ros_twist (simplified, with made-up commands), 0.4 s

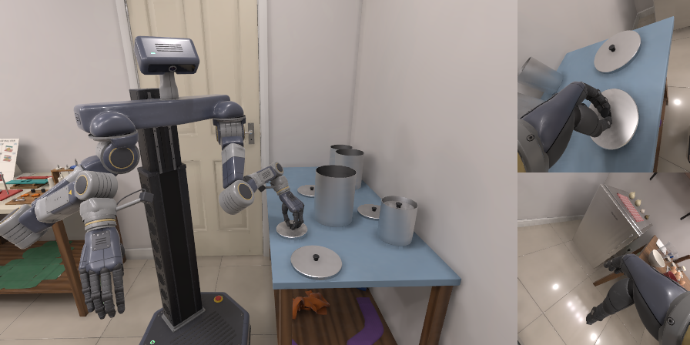R 373 -341 943, 0 0 -100, 94 -34 0, 96, tips 15 -12 123, 21 106 124, 4 106 125, -13 107 122, -28 104 102. L 296 336 791, 0 0 -100, -100 -2 0, 13, tips 16 -34 123, 24 -62 125, 6 -61 124, -10 -40 64, -21 -39 57. Base. Camera 946 -443 1378, -69 64 -33, 69 73 -3

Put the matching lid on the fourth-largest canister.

right_twist: {linear: {x: 0.000, y: 0.000, z: 0.000}, angular: {x: 0.00, y: 0.00, z: 0.00}}
right_gripper: {position: 0.096}
right_thumb: {thumb_x: 0.000, thumb_y: 0.000, thumb_z: 0.000}
right_index: {index_x: 0.000, index_y: 0.000, index_z: 0.000}
right_middle: {middle_x: 0.000, middle_y: 0.000, middle_z: 0.000}
right_ring: {ring_x: 0.000, ring_y: 0.000, ring_z: 0.000}
right_little: {little_x: 0.000, little_y: 0.000, little_z: 0.000}
left_twist: {linear: {x: 0.047, y: 0.008, z: 0.099}, angular: {x: 0.00, y: 0.00, z: 0.12}}
left_gripper: {position: 0.000}
left_thumb: {thumb_x: -0.002, thumb_y: -0.003, thumb_z: 0.001}
left_index: {index_x: -0.003, index_y: 0.005, index_z: 0.000}
left_middle: {middle_x: -0.001, middle_y: 0.003, middle_z: 0.001}
left_ring: {ring_x: 0.000, ring_y: 0.000, ring_z: -0.011}
left_little: {little_x: -0.001, little_y: 0.000, little_z: -0.007}
cmd_vel: {linear: {x: 0.000, y: 0.000}, angular: {z: 0.000}}
